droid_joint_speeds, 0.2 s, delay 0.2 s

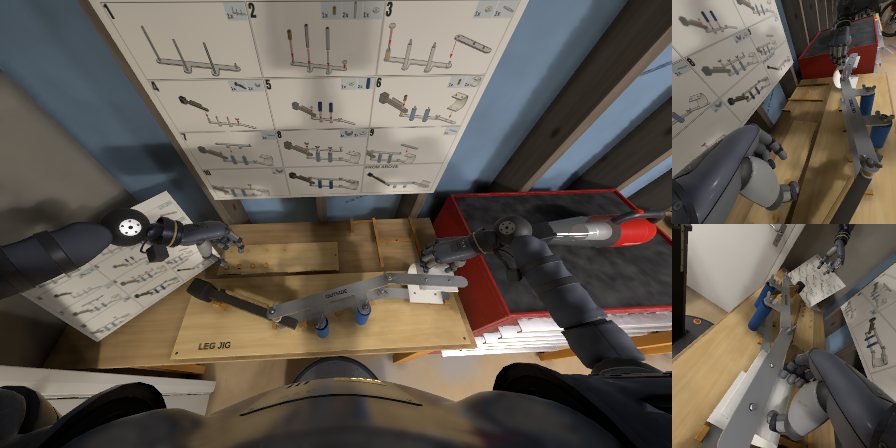R joints 2 47 -7 95 84 -82 -78, 401 -321 149, 1 2 -100, 9 100 2, 48, tips 15 15 124, 21 78 125, 3 78 125, -13 79 122, -28 81 109. L joints 61 79 -85 113 106 -37 -23, 417 263 250, -16 -21 -96, -70 72 -4, 21, tips 15 -22 124, 15 -72 125, 6 -43 74, -10 -40 66, -21 -39 60. Torso joints 907. Base. Camera 120 0 777, 59 -3 -80, -4 -100 0

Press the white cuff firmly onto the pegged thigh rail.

[0.00, 0.00, 0.00, 0.00, 0.00, 0.00, 0.00, 0.50, -0.006, 0.006, 0.007, 0.000, 0.000, 0.000, 0.005, 0.004, -0.001, 0.000, 0.000, 0.000, 0.000, 0.000, 0.000, 0.00, 0.00, 0.00, 0.00, 0.00, 0.00, 0.00, 0.78, 0.000, 0.000, 0.000, 0.000, 0.000, 0.000, 0.000, 0.000, 0.000, 0.000, 0.000, 0.000, 0.000, 0.000, 0.000, -0.001, 0.000, 0.000, 0.00]
